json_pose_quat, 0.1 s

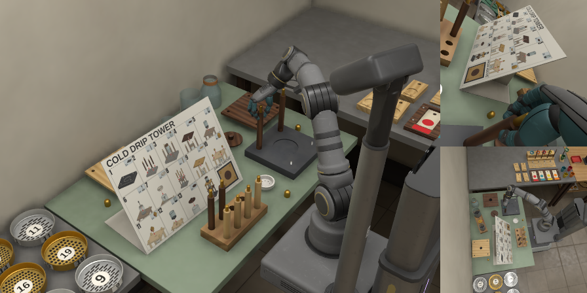R 456 -211 170, -1 0 -100, 62 78 0, 12, tips 12 27 104, 21 51 105, 5 52 104. Base. Camera -352 1017 1237, 48 -61 -63, -79 -62 -1
{"arm": {"position": [0.456, -0.211, 0.170], "rotation": [0.003, -0.329, -0.944, 0.001], "gripper": 0.012, "thumb": [0.012, 0.027, 0.104], "index": [0.021, 0.051, 0.105], "middle": [0.005, 0.052, 0.104]}, "base": [0.000, 0.000, 0.000]}

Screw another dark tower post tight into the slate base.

{"arm": {"position": [0.457, -0.210, 0.171], "rotation": [0.003, -0.584, -0.812, 0.000], "gripper": 0.000, "thumb": [0.016, 0.054, 0.092], "index": [0.018, 0.037, 0.100], "middle": [0.005, 0.041, 0.099]}}
